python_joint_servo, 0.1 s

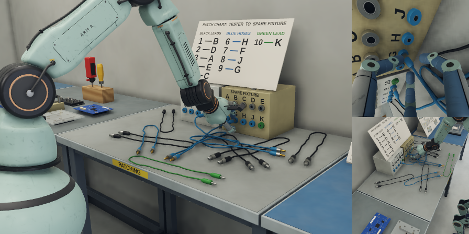R joints 13 39 109 145 36 37, 640 -71 52, 82 14 -56, -58 22 -79, 33, tips 0 -21 146, 23 13 148, -22 13 147. Torso joints 272. Base. Camera -371 -846 415, 67 69 -26, 71 -70 -4
arm.servo_j([0.226, 0.685, 1.905, 2.527, 0.630, 0.640])
arm.gripper.move(0.033)
arm.move_thumb(0.000, -0.021, 0.146)
arm.move_index(0.023, 0.013, 0.148)
arm.move_middle(-0.022, 0.013, 0.147)
torso.move(0.272)
base.move(0.000, 0.000, 0.000)

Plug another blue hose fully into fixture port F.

arm.servo_j([0.234, 0.663, 1.940, 2.525, 0.643, 0.633])
arm.gripper.move(0.027)
arm.move_thumb(0.000, -0.022, 0.146)
arm.move_index(0.019, 0.010, 0.147)
arm.move_middle(-0.019, 0.011, 0.147)
